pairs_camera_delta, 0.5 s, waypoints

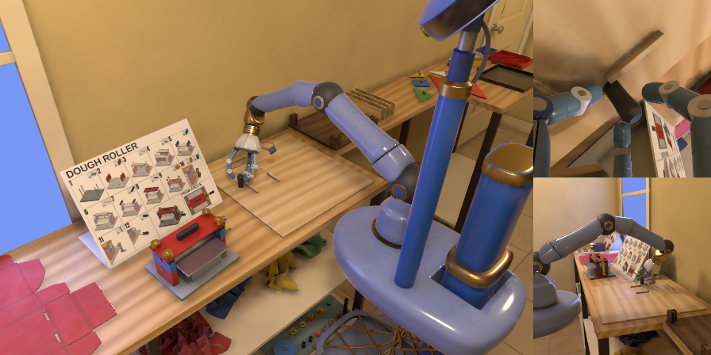R -88 -3 1499, -21 98 -1, -28 -7 -96, 44, tips 0 -30 146, 26 15 146, -26 15 147. Base. Camera 909, -1 -82 -58

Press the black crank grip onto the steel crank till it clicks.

position x=+0 y=+3 z=+1 rotation rx=+0.1 ry=+0.0 rz=+0.1 grip=-18 thumb thumb_x=+0 thumb_y=+10 thumb_z=+0 index index_x=-9 index_y=-5 index_z=+0 middle middle_x=+10 middle_y=-5 middle_z=+0 | base forward=+0 left=+0 turn_left=+0.0
